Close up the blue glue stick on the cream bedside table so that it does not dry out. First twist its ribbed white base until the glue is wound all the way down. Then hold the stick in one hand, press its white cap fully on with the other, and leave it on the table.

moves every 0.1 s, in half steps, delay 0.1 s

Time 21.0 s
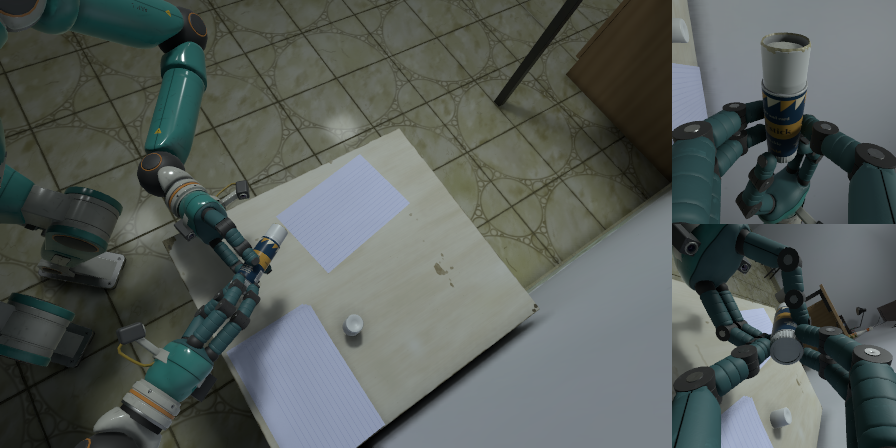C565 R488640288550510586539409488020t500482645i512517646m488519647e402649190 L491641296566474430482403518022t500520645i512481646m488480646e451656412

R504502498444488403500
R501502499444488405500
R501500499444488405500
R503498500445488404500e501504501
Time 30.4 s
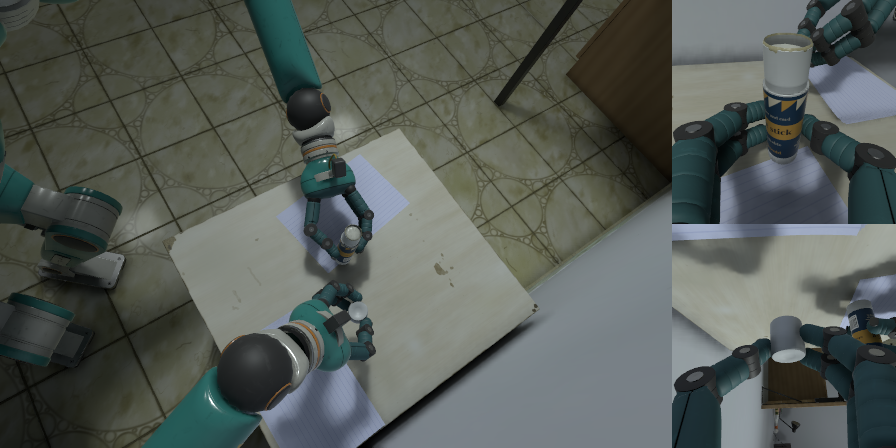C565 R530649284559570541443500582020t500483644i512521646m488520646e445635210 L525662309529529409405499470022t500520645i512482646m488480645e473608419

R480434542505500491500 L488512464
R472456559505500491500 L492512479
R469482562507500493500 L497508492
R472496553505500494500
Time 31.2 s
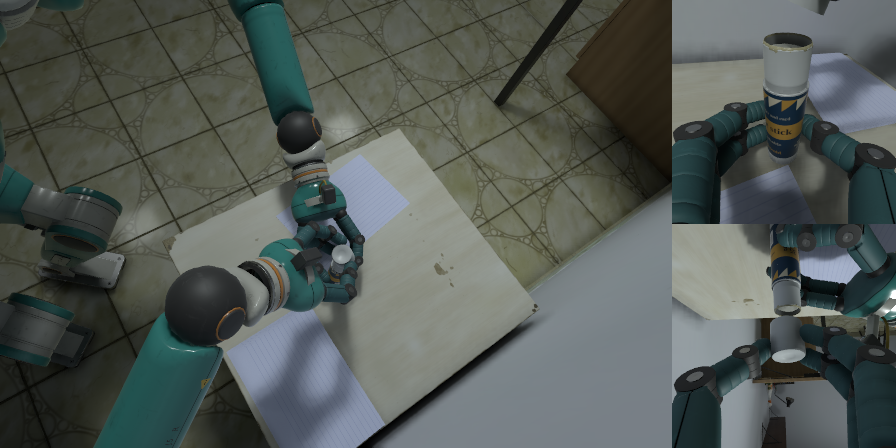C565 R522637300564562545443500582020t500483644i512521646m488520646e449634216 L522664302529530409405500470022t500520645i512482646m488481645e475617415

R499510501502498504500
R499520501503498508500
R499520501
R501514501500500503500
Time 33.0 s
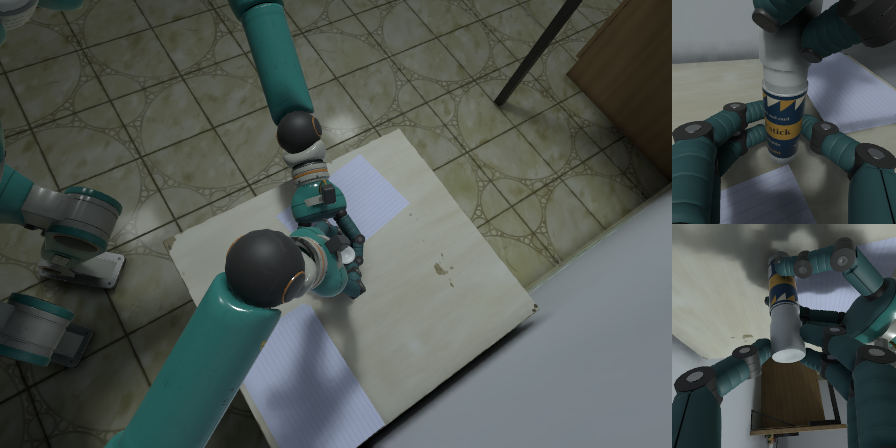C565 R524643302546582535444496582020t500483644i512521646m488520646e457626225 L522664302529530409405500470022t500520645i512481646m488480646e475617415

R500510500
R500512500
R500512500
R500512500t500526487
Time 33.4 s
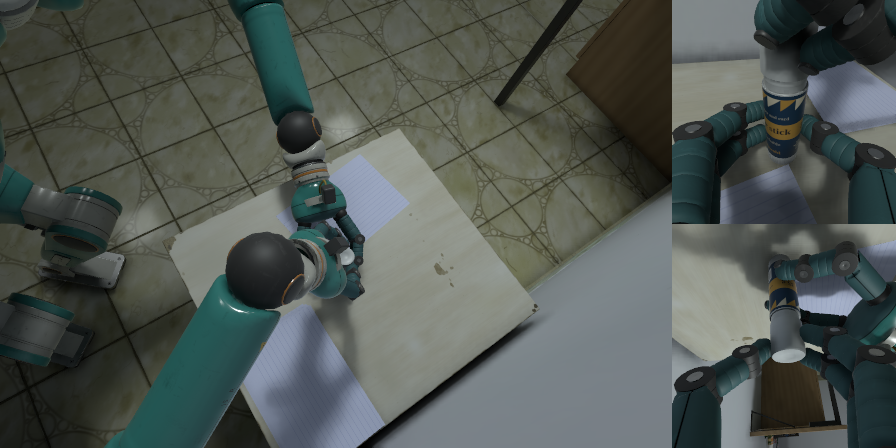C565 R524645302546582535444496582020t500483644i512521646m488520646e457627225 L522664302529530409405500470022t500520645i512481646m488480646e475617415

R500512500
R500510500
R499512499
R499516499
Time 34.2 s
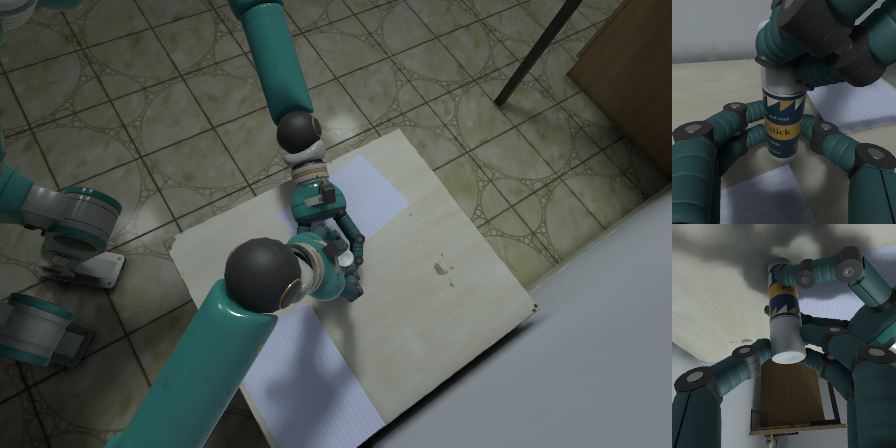C565 R524647302547581536443496582020t500483644i512520646m488520646e456628225 L522664302529530409405500470022t500520645i512481646m488480646e475617415

R500534497t500528485i500477491
R503502500500500500500
R500496500499500501500
L501502501
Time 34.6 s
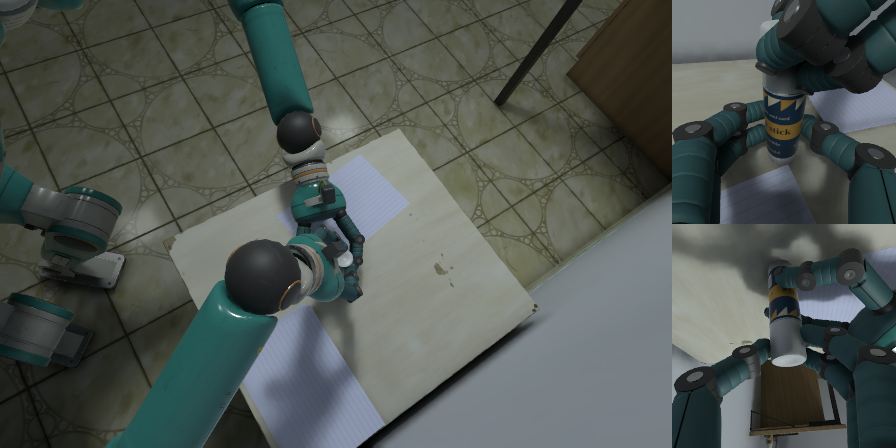C565 R524647302547581536443496582020t500483644i512521646m488520646e455629225 L522664302529530409405500470022t500520645i512481646m488480646e475617415

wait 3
Rt500526486i500478492m500478491 Lt500474487m500522491
R499498499499500501500t500513495i500489497m500489497 Lt500487495i500510497m500511497
Rt500499500i500500501m500500501 Lt500501500i500500501m500500501
Rt500498500i500501500m500501500 Lt500501500i500498500m500498500
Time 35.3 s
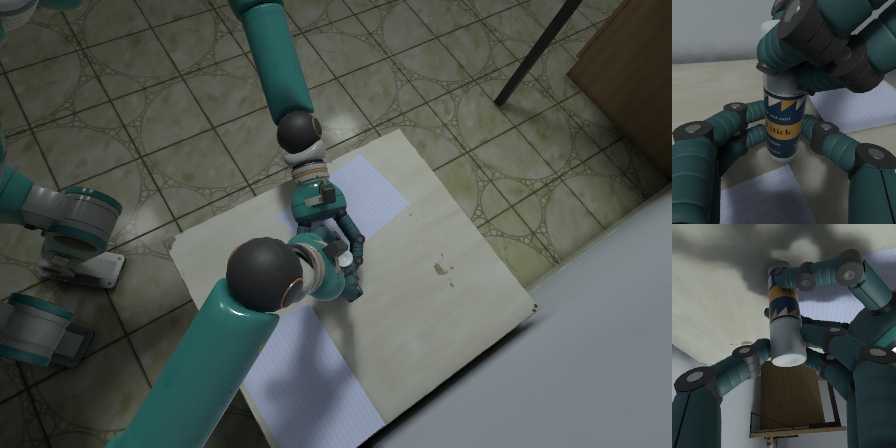C565 R524647302546582535443497582021t500483644i512521646m488520646e456628225 L522664302529530409405500470023t500520645i512481646m488480646e475617416

Rt500498500i500503500m500502500 Lt500502500i500497500m500497500
Rt500498499i500504499m500504499 Lt500503499i500496499m500496499
Rt500490500i500509500m500509499 Lt500509500i500491500m500491500
Rt500482500i500516500m500516499 Lt500516500i500484500m500486500
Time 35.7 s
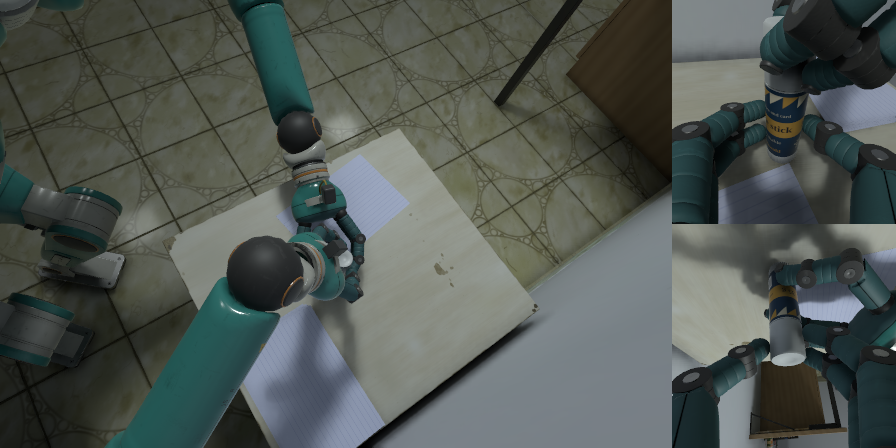C565 R524647302546582535443497582027t500479645i512524646m488523647e456628225 L523665302529530409405500470029t500524645i512478646m488477646e475617415

Rt500484501i500512500m500513500 Lt500513501
Ri500507500 Lm500492500
hold
hold
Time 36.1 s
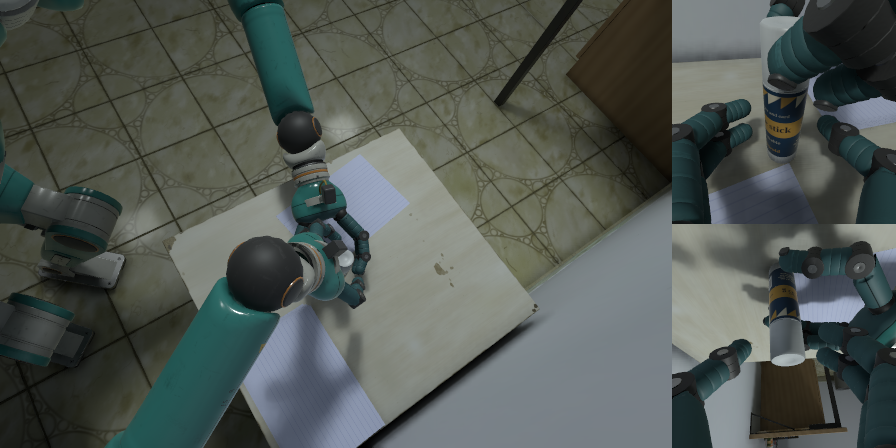C565 R524647302546582535443497582058t500462645i512537646m488537646e456628225 L523665302529530409405500470057t500538645i512464646m488464646e475617415

hold
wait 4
R493484493
R478460482
R465436473 L493494519
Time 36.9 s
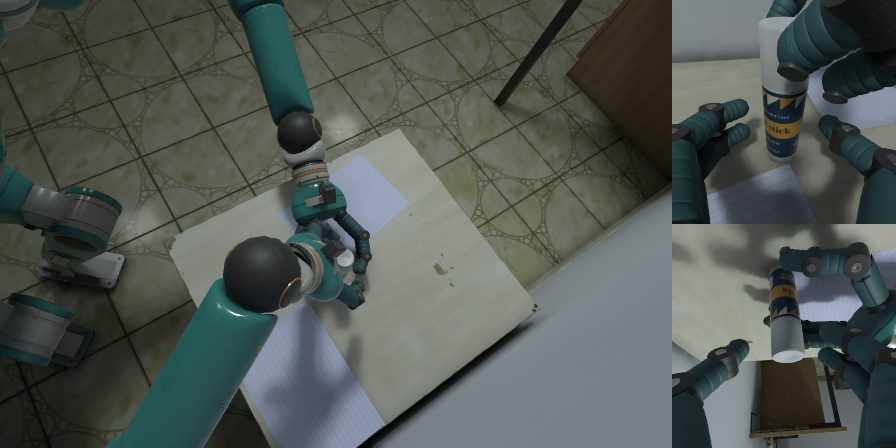C565 R523645300546582535443497582059t500461645i512537646m488538646e456627224 L523665302529530409405500470059t500539646i512463646m488463646e475617415

R458422469 L486482547
R457422470 L478470573
R461430471 L473462587
R474452481 L473458584
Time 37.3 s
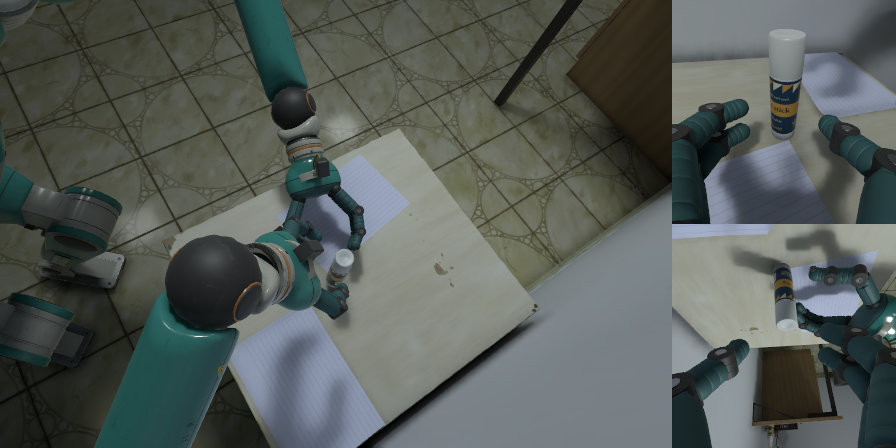C565 R514629294546582535443497582059t500461645i512538646m488538646e455621218 L519660313529530409405500469059t500539646i512463646m488463646e470611422

R488480492 L477458574
L484470549
L492488520
hold
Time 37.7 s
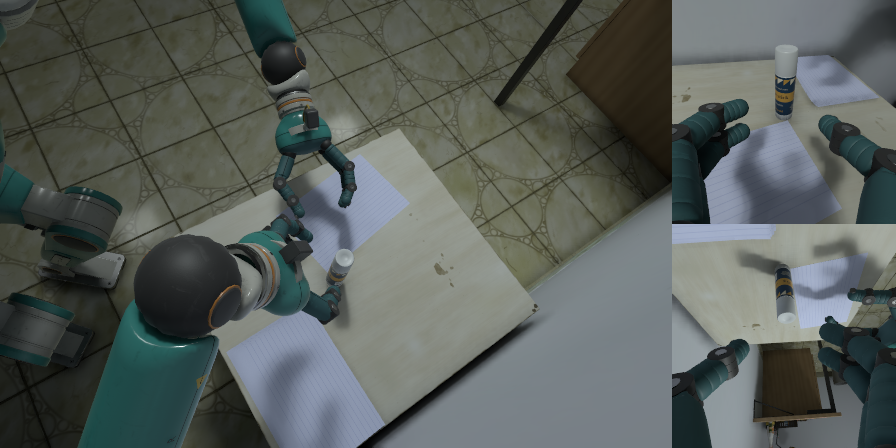C565 R511625292546582535443497582059t500461645i512538646m488538646e455618216 L515653326529530409405500469059t500539646i512462646m488462646e461598432

L500502500
hold
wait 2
L501498501
hold
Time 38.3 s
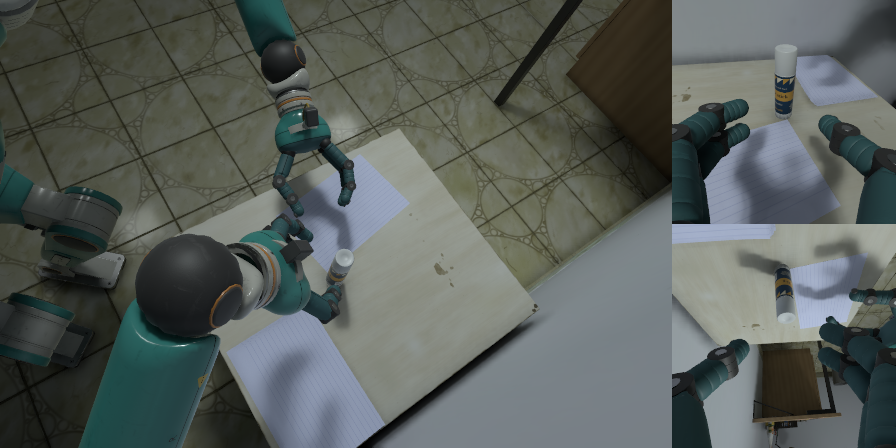C565 R511625292546582535443497582059t500461645i512538646m488538646e455618216 L515653327529530409405500470059t500539646i512462646m488462646e461597432

hold
hold
hold
hold
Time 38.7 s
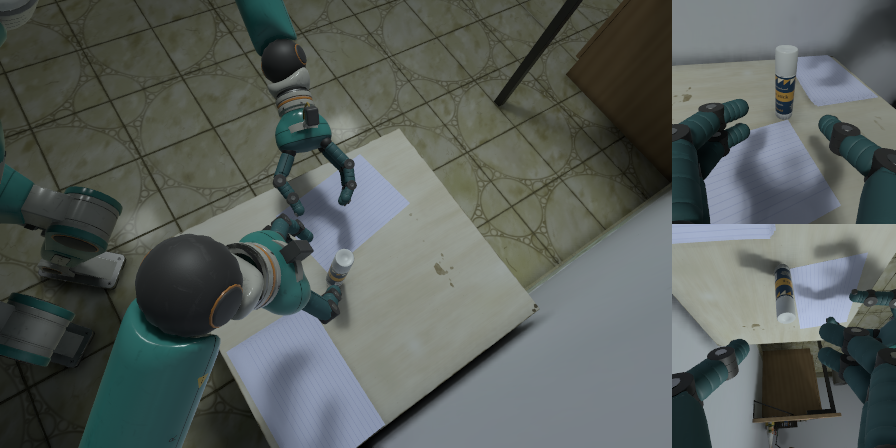C565 R511625292546582535443497582059t500461645i512538646m488538646e455618216 L515652327529530409405500470059t500539646i512462646m488462646e461597432

hold
hold
hold
hold
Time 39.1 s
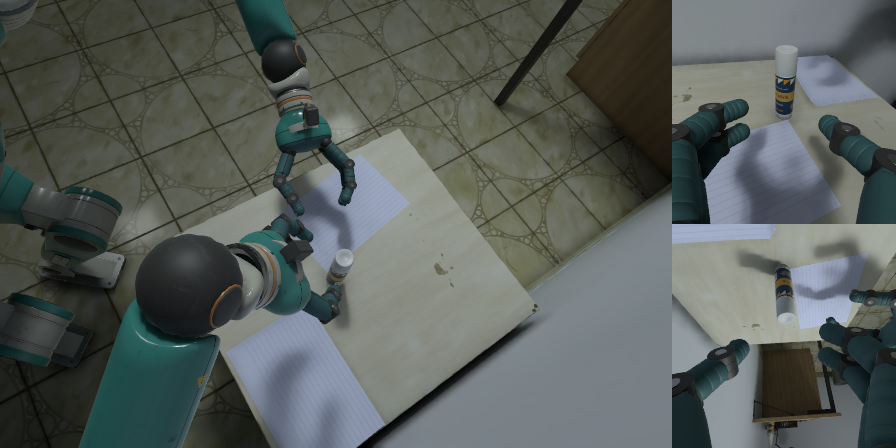C565 R511625292546582535443497582059t500461645i512538646m488538646e455618216 L515652327529530409405500470059t500539646i512462646m488462646e461597432

done
